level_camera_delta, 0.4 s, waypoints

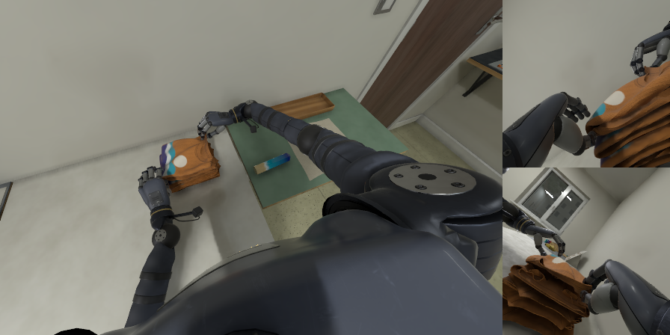R -191 536 453, -66 69 -28, -64 -72 -27, 0, tips 16 45 121, 21 58 126, 4 56 125, -13 51 122, -28 54 109. L -321 545 272, -34 59 73, 25 81 -53, 32, tips 16 -28 123, 21 -72 124, 4 -76 125, -12 -76 122, -28 -78 109. Base. Head -25 60. Camera 640, 0 87 50, 100 0 0

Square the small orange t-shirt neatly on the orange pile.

R500500500t502511495i499487495m500495498r500500500l500500500 L497505509500500500499t499500502i500501501m500502501r500509500l500508500 B500500500
